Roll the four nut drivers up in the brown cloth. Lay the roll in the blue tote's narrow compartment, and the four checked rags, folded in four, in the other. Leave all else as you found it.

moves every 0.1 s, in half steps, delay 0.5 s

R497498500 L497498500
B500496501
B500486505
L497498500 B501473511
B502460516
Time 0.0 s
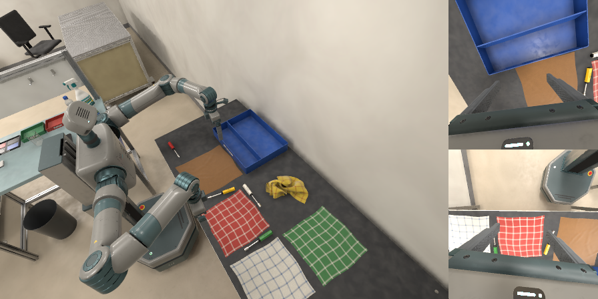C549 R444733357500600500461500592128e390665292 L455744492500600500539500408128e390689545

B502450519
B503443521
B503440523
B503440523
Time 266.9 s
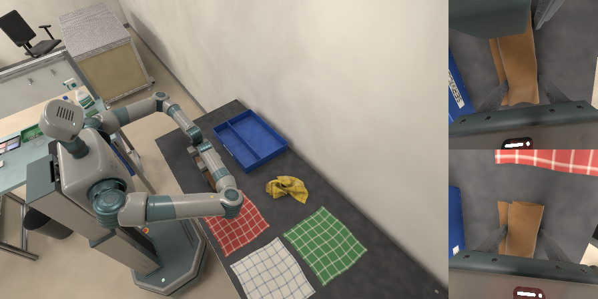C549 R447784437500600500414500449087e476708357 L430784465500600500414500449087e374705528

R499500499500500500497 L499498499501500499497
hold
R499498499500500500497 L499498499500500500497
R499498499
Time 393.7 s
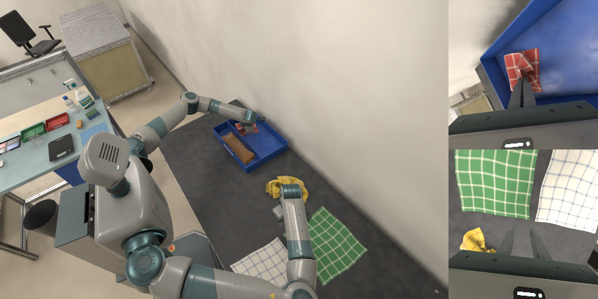C549 R535760355500600500414499449038e523691271 L498777526488582556517557420003e427691498

hold
hold
hold
hold
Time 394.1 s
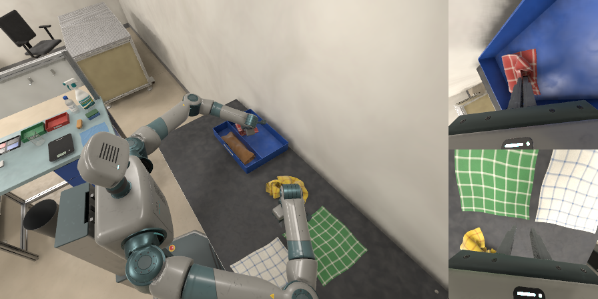C549 R535760355500600500414499449038e523691271 L498779526487580559517560422003e428693497

L497498500
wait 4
L500494497500500500509
L499492496500500500519e510492496
hold
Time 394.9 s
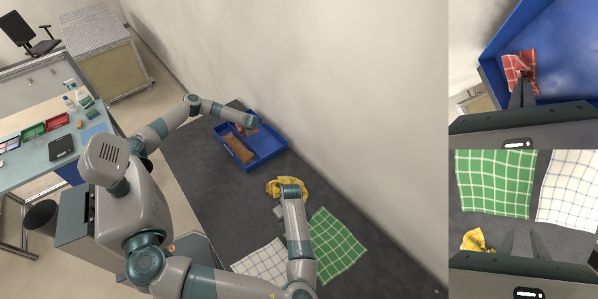C549 R535760355500600500414499449038e523691271 L498779526487580559516560422003e428693497

L499494496500500500508
L500494497
hold
L499494499
hold
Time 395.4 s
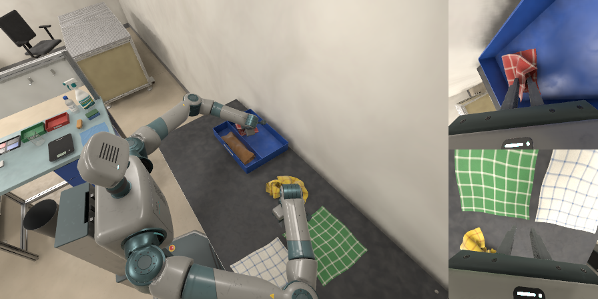C549 R535760355500600500414499449038e523691271 L498778526487580559516560422022e428692497

L499496496
L500496492
L502498484499500499500
L502498479
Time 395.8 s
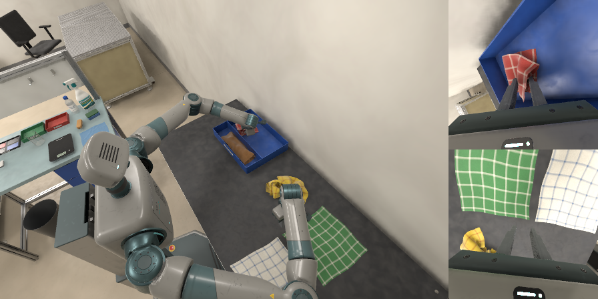C549 R535760355500600500414499449038e523691271 L498778526487580559516560422030e428691497

L503496477
L503494477497500500500
L505494476496500499500
L503492475493500499500
L505488473489498497500
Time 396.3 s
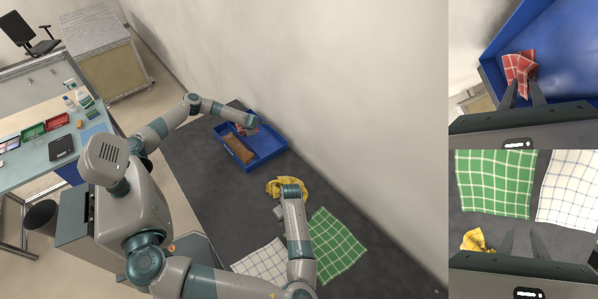C549 R535760355500600500414499449038e523691271 L499778524487580558517560421030e429691497

L506480472486494497500
L505472473483492497500
L503468475482490496500
L502464479477488494500
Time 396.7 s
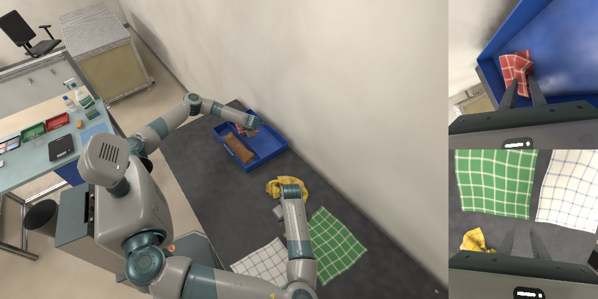C549 R535760355500600500414499449038e523691271 L500777520488582556517558420030e429691497

L502462479476486493503
L503458480475486491500
L503458480475486491500
L502456484475486491500
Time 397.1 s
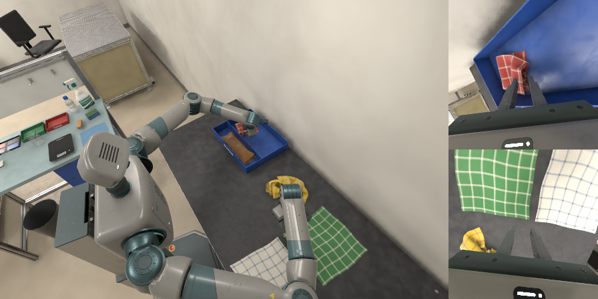C549 R535760355500600500414499449038e523691271 L501773516488587548521550416030e428689497

L500458486475486491500
L500464489479488493500
L500472492483490494503
hold
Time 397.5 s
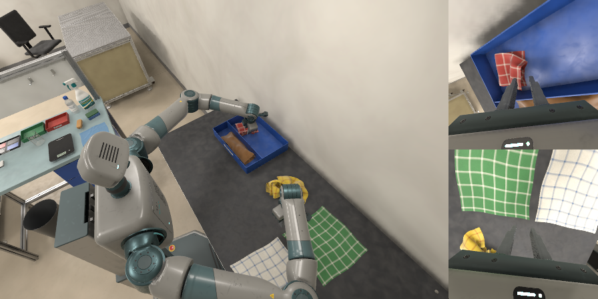C549 R535760355500600500414499449038e523691271 L502767513489593534530536412033e426686499

L499490496
hold
hold
hold
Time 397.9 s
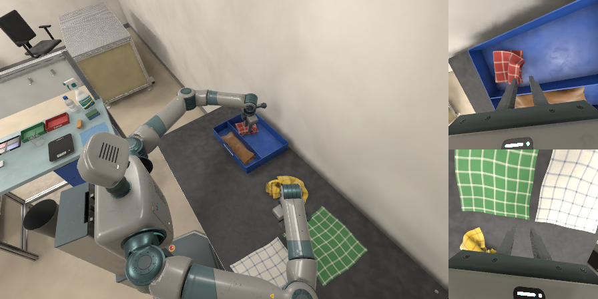C549 R535760355500600500414499449038e523691271 L502761511491597521538523411036e423684501

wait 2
L497498514496502499500
L494500531492506497500e494498503
L489502552487510496500e484498507
L487506563486512494503e484502507
L486510569485512493500e486506505
